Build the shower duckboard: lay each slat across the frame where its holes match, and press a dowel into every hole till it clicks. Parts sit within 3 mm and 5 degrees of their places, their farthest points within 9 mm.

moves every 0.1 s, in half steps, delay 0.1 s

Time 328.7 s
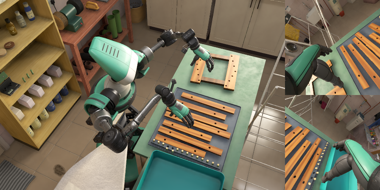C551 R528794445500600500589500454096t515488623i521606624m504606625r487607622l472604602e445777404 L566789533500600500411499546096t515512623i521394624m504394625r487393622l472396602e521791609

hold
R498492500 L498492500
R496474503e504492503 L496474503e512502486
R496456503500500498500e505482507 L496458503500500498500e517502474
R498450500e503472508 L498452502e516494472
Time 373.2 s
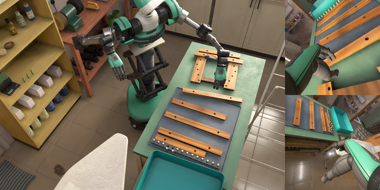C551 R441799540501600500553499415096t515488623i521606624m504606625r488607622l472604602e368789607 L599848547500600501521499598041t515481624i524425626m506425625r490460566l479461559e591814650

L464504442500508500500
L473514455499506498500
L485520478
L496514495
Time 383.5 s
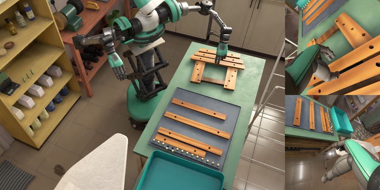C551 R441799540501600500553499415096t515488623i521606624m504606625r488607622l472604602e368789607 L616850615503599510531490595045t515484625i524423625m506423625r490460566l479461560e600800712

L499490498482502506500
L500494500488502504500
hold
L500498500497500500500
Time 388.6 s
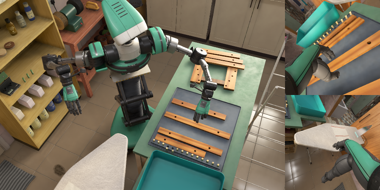C551 R383799476500600500533499405096t515488623i521606624m504606625r488607622l472604602e326789558 L560850480500600501545500589045t515484625i524423625m506423625r490460566l479461560e570816582

L499514494
hold
hold
hold
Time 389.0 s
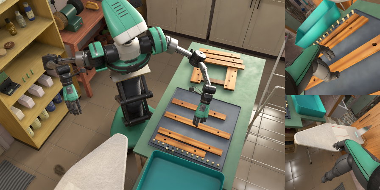C551 R383799477500600500533499406096t515488623i521606624m504606625r488607622l472604602e326789558 L560852479500600500544500590045t515484625i524423625m506423625r490460566l479461560e570817582

hold
hold
L502498501
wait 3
L497518497
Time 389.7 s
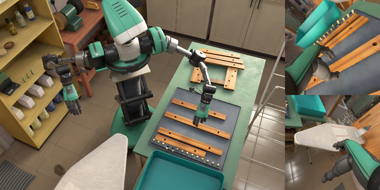C551 R383799477500600500533499405096t515488623i521606624m504606625r488607622l472604602e326789558 L560852479500600500544500590045t515484625i524423625m506423625r490460566l479461560e570817582

L494534495
L494542495
L497538497
L498532499
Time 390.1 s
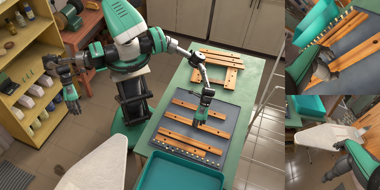C551 R383799476500600500533500406096t515488623i521606624m504606625r488607622l472604602e326789558 L559860478500600500544500590045t515484625i524423625m506423625r490460566l479461560e568820581

L500524500
L500512500
hold
hold
L500500500t500497500i500502500m500502500
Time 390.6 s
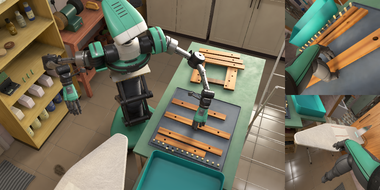C551 R383799477501600500533499406096t515488623i521606624m504606625r488607622l472604602e326789558 L559862478500600500544500590045t515484624i524423625m506423625r490460566l479461560e568821581

L500498500t500495500i500504500m500505500
Li500504500
L502498501t500495500i500504500m500505500
Lt501500500i500504500m500499500
L500496500t500499500i500499500m500501500
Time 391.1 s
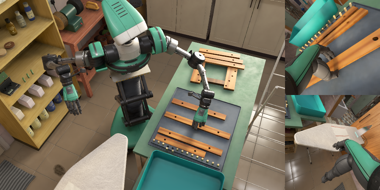C551 R383799477500600500533500405096t515488623i521606624m504606625r488607622l472604602e326789558 L559862478500600500544500590038t515480625i524427625m506427625r490460566l479461560e568820582

L500486500t501490498i499503500m500504499r500500499l500500499
L500472500t501480496i499507499m500509498r500500497l500500497
L500454500t502476494i499511498m500511497l501500497
L499444502t501478494m500511496r500500497
